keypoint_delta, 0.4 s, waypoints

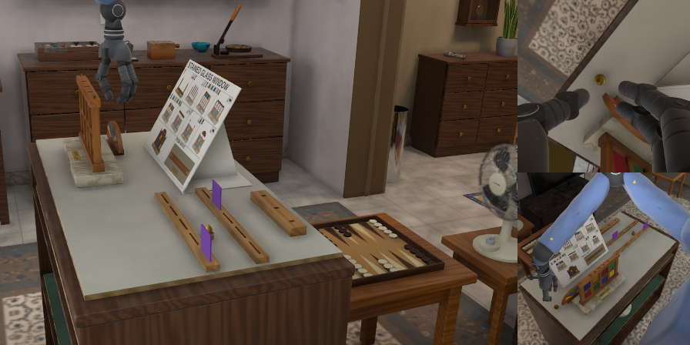R -430 459 1955, 0 100 0, 87 0 -50, 36, tips 0 -30 176, 15 28 178, -15 28 179. Base. Camera 610, 1 34 94, 100 -4 0

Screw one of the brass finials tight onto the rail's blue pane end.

R486581496492499496507500506t500500500i500500500m500500500 B500500500
